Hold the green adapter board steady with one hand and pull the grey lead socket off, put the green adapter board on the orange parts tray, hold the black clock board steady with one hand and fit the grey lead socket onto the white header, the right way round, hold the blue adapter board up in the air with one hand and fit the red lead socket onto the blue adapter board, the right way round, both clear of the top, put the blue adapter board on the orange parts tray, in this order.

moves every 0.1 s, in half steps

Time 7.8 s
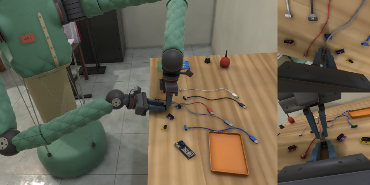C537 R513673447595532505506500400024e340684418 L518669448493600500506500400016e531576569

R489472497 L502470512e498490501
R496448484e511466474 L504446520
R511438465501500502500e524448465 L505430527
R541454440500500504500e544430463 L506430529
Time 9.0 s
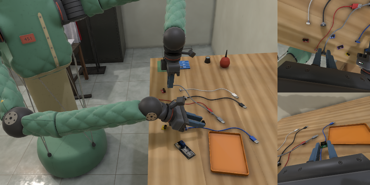C537 R549662407589546506506501400024e373643410 L520650456493600500506500400016e530569580

R568506428499500507500
R549522447
R528532472
R507536487
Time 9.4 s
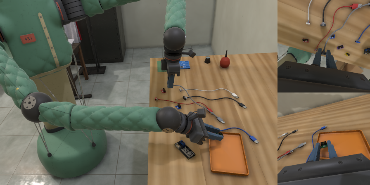C537 R561667395587549506506502400024e388637420 L520650456493600500506500400016e530569580

R497528499
R494516501
R495506503
R496500505
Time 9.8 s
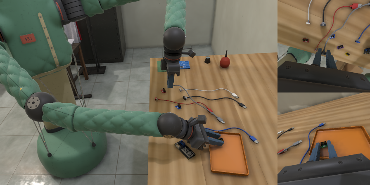C537 R561672394587548506506501400024e389639422 L520650456493600500506500400016e530569580

hold
hold
hold
hold
R495496503500502500510
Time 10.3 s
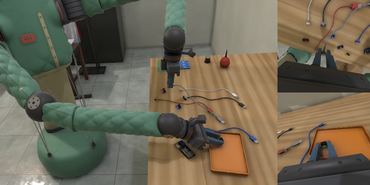C537 R561672395587548506506501400024e389639422 L520650456493600500506500400016e530569580

R495496503500502500509
hold
hold
L504496498500502500500
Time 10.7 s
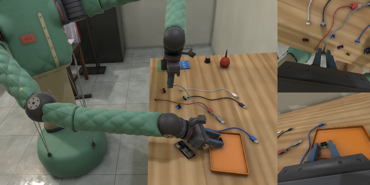C537 R561672395587548505505501400033e389639422 L520650456493600500506500400016e530569580

L515496490500506500500
L534498475499516498500
R496494500 L557500459497530499500
R493488499 L575500449496544497500
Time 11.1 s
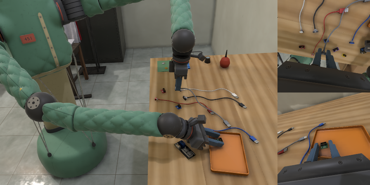C537 R561672395587548505505501400033e389639422 L528651450493600500493499400016e530570575

R489476501 L580502447496554497500e499512428
R483458511 L581500444494564497500e498514422
R476444531501504502500 L581498444494570497500e496518419
R472448555500510504500 L579498447494572497500e495526421
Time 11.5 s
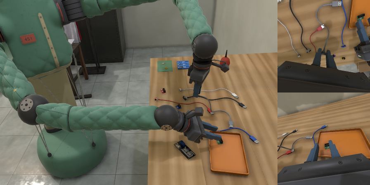C537 R558664398587549503503502400033e385637417 L548652437494600500445496416016e530572563

R476468580501516506500 L573498450494572497500e493524418
R483486597502522508500e505508509 L569500450494572497500
R486494607503528510500e519524528 L560502442495576496500
R485496614503534510500 L542502429495584496500
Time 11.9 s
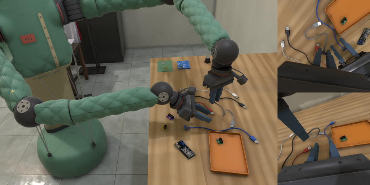C537 R555662419583554489485502401033e382638414 L562653425494600499409494458016e528575549

R484496617505540509500 L492500425495588494500
R480496608505544509500e547508550 L444502432495588494500e482522426
R458494579503548510500e535476524 L416498438495588494500e482514435
R433494526500550509500e516448492 L410498445496584497500e484514439
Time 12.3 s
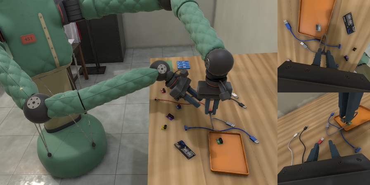C537 R548662437572559464454503412033e388639420 L551653411497600498402498521016e525577536

R420498463498552505500e500418466 L409500444496580497500e482518440
R419498414498552505500e494390454 L409502444496574497500e482518440
R419498389499548503500e489380454 L411502447496566497500e481520438
R422498390499542503500e481418465 L411502447497560499500e476518438
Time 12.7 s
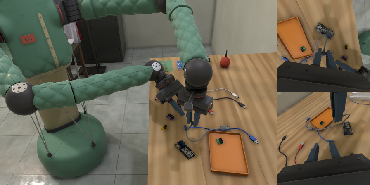C537 R532662421555559441426502433033e385618410 L533655399498600498426500568016e522578527

R426500397496536502500e474468473 L415512450499554498500e474524433
R437510411499526503500e478486480 L422526455499544498500e473528435
R459524431499516503500e493482490 L448544471499528498500
R481534460498508501500e504496503 L478550489
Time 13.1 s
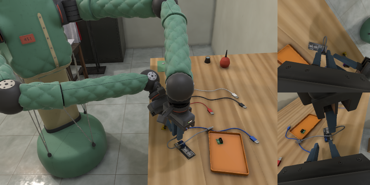C537 R522665404544559432416500446033e379610404 L520662391498600498447501585016e518581518

R494532480 L493542499498502501500
R498522492 L496526502
R499506498 L496508502
hold
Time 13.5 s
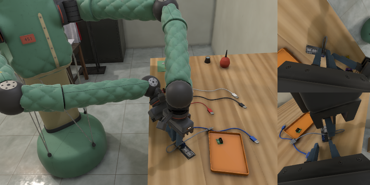C537 R522670402543559431415500447033e379611404 L519668391498600497447501585016e518584517

R496496500
L497496499
L498498501500502500500
R498496501
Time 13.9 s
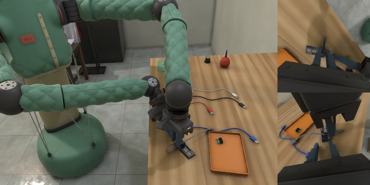C537 R522670402543559431415500447033e379611404 L519668391498600497448501585016e518584517

L498496501
R498496501
hold
R498496501
L498496501
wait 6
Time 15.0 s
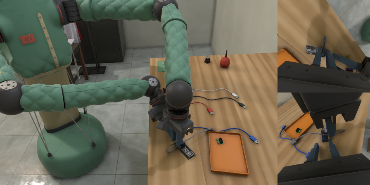C537 R522670402543559431415500447033e379611404 L520668391498600497448501585016e518584517

R498496501500502500480
hold
hold
hold
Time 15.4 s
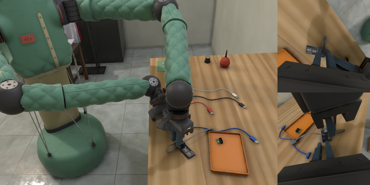C537 R522670402542559431415500448013e379611404 L520668391498600497448501585016e518584517

R499498498 L496498502
R503500492 L496504502
R506502486 L498508501
R509504479 L498508501
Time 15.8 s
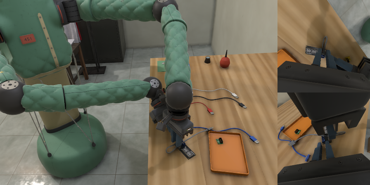C537 R523671400542559431415500448013e380612405 L520669391498600497448501585016e518585517

R511504478 L498504501
R511504478
R510504481
R507502483
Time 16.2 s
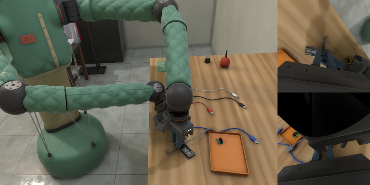C537 R526672395542558431415500448013e381613406 L520670391497600498448500586016e518586517

R503500489
hold
hold
hold
R498502496504500503487
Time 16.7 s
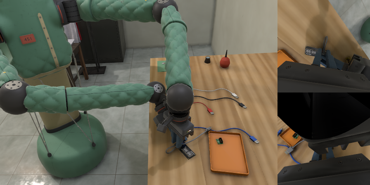C537 R527672394543557430415500448013e382613406 L520670391497600498448500586016e518586516

hold
hold
L495494503498500496500
hold
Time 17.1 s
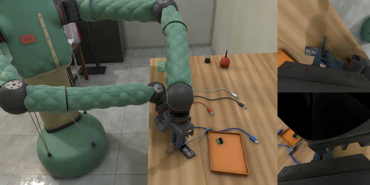C537 R527672394543557430415500448008e382613407 L520670391497600499448500586016e518586516

hold
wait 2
R496502497504500503510
R496502497504500503505
hold
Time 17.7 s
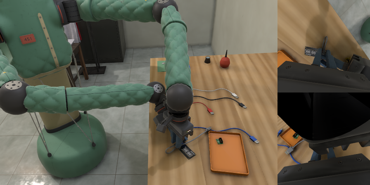C537 R527672394543557430415500448018e381613406 L519670391497600498449500586016e518586516

R498502496 L499494503
hold
hold
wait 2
R496500500
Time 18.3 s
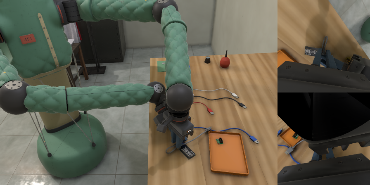C537 R527672394543557430415500448013e382613407 L520670391497600498449500586016e518586516

R492498506503500501500
R488494515499500498500e507496505 L493492504
R484490526496500497500e513478507 L489490510
R483484532493500495500e513472507 L484490517
